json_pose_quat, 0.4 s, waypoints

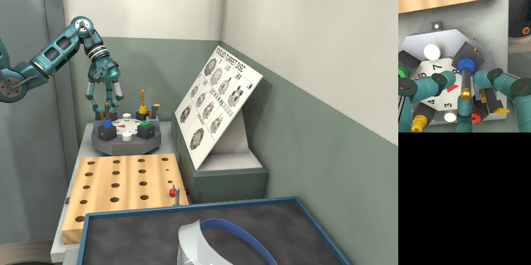R 366 187 1021, 2 1 -100, -89 45 -1, 27, tips 0 -21 153, 19 11 152, -19 11 153. Base. Camera 636 -767 1387, 3 91 -42, 100 0 6
{"arm": {"position": [0.366, 0.187, 1.021], "rotation": [0.011, -0.526, 0.850, -0.002], "gripper": 0.027, "thumb": [0.000, -0.021, 0.153], "index": [0.019, 0.011, 0.152], "middle": [-0.019, 0.011, 0.153]}, "base": [0.000, 0.000, 0.000]}

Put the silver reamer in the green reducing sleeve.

{"arm": {"position": [0.424, 0.160, 1.071], "rotation": [-0.007, -0.535, 0.845, 0.004], "gripper": 0.030, "thumb": [0.000, -0.022, 0.153], "index": [0.021, 0.012, 0.152], "middle": [-0.020, 0.012, 0.152]}}
